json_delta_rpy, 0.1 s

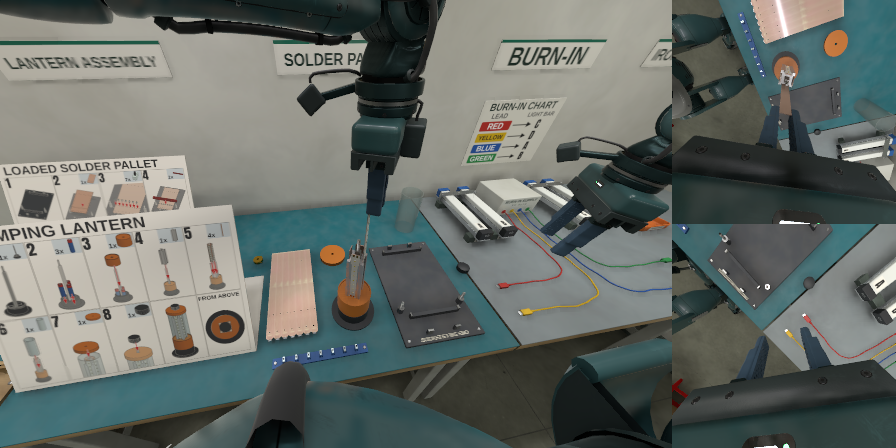R 329 -456 999, 8 17 -98, 86 -51 -1, 46. L 366 -120 1094, -1 -2 -100, 86 -51 0, 15. Base. Camera 113 -15 1278, 75 -14 -64, -18 -98 0

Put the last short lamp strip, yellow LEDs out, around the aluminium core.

{"left": {"position": {"x": -0.2, "y": -0.6, "z": -2.1}, "grip": 0.10}}
